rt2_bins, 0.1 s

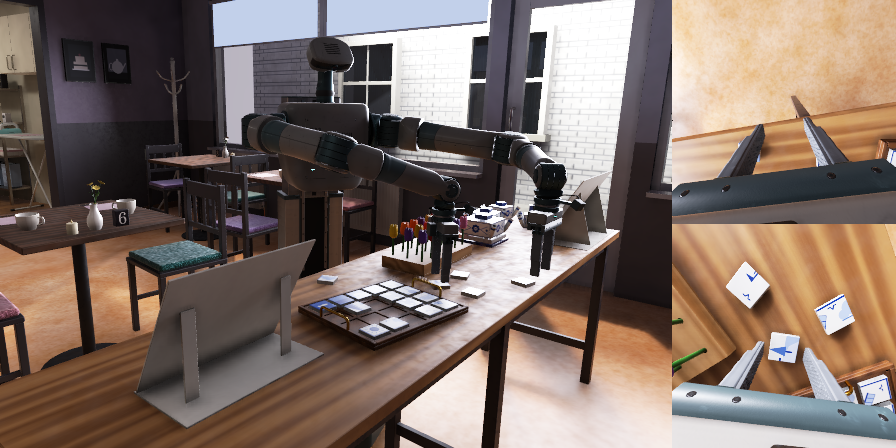R 523 212 780, 0 0 -100, 98 -17 0, 68. L 704 420 833, 0 0 -100, 47 -88 0, 68. Base. Camera 1804 -591 1276, -91 33 -23, 34 94 1

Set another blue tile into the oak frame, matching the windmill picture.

0 128 128 124 128 128 128 119 128 128 128 128 128 128 119 128 128 128
